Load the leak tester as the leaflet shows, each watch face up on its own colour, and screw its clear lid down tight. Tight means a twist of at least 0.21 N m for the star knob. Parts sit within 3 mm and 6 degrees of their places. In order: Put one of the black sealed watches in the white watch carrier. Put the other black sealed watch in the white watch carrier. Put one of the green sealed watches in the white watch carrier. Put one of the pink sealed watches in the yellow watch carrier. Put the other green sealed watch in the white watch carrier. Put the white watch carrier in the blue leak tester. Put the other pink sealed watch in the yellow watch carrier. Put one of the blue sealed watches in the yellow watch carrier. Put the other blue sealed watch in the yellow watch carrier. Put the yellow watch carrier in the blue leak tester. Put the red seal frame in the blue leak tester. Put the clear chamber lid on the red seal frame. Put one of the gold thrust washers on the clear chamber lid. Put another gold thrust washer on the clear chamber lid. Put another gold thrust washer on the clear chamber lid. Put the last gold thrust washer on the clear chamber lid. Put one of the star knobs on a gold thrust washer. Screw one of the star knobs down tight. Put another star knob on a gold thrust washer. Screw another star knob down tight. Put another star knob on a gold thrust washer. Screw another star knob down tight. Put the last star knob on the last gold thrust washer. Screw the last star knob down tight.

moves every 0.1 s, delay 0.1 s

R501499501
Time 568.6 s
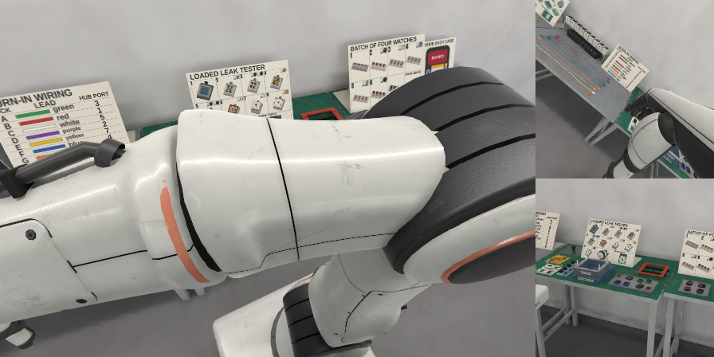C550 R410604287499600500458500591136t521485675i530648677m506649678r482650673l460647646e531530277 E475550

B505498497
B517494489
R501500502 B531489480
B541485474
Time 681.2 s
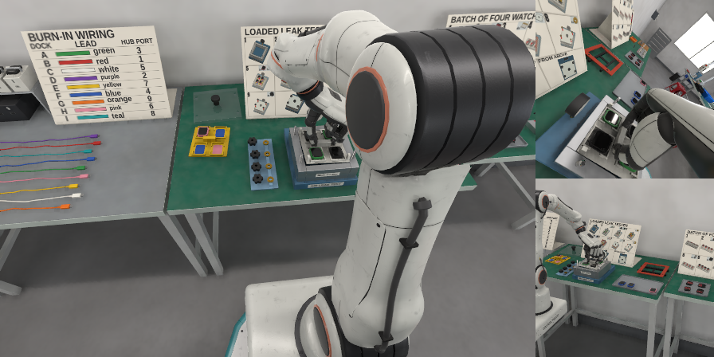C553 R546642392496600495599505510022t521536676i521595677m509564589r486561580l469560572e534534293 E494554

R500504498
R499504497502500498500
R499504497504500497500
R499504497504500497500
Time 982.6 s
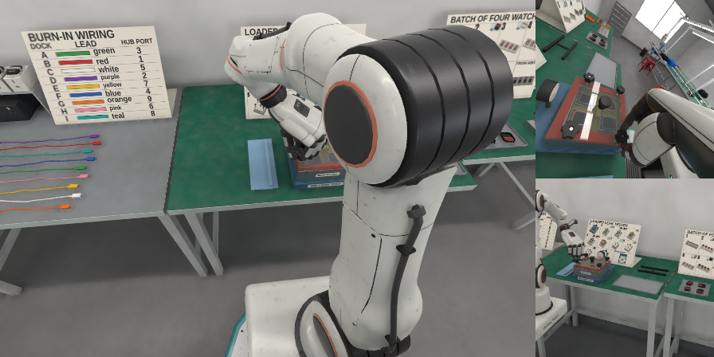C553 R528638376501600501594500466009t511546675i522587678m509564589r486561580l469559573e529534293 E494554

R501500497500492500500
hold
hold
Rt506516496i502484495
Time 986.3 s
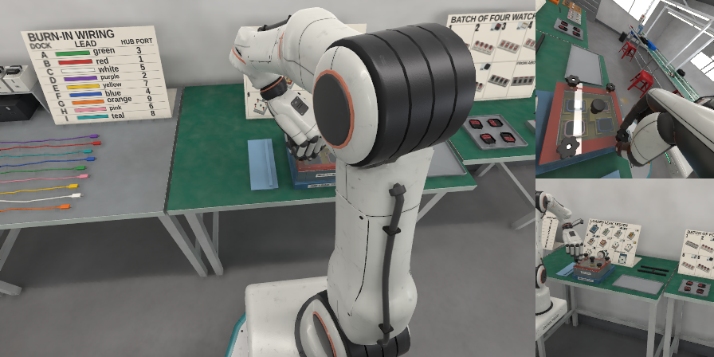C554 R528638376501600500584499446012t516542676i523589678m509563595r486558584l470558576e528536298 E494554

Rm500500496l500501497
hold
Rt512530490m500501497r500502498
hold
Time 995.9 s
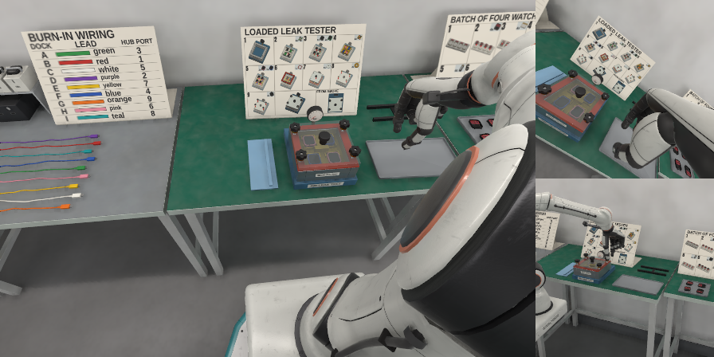C553 R590618372500600500492500600019t521538676i522595678m509562605r486557594l470555584e535530261 E494554

R500500500
hold
R499500501
R499500501
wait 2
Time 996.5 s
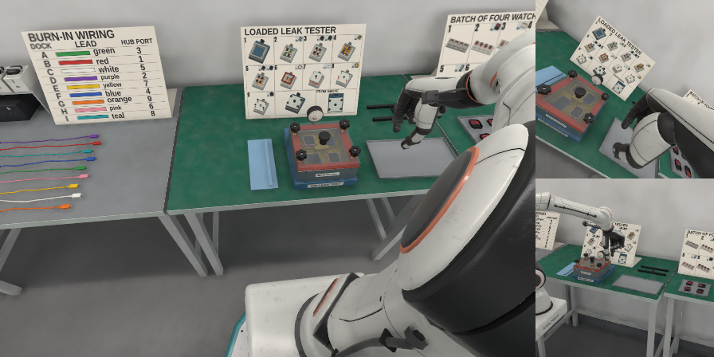C553 R590618373500600500492500600019t521538676i522595678m509562605r486557594l470555584e535530261 E494554

hold
hold
hold
hold
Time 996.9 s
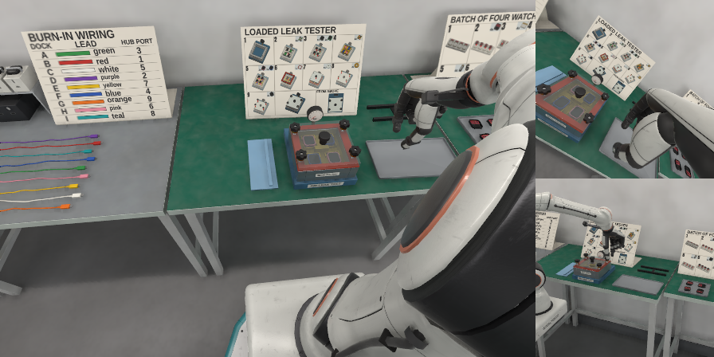C553 R590618373500600500492500600019t521538676i522595678m509562605r486557594l470555584e535530261 E494554

hold
hold
hold
hold
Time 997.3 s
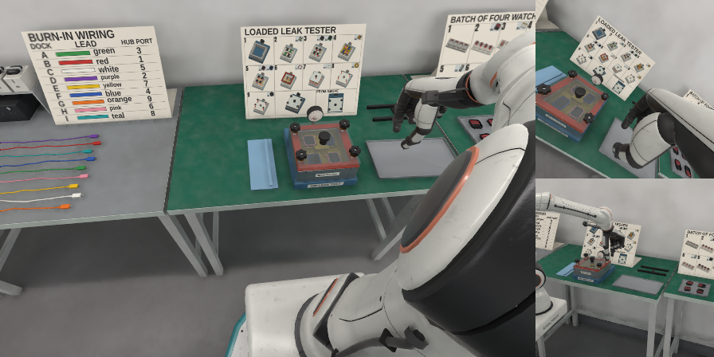C553 R590618373500600500492500600019t521538676i522595678m509562605r486557594l470555584e535530261 E494554

done
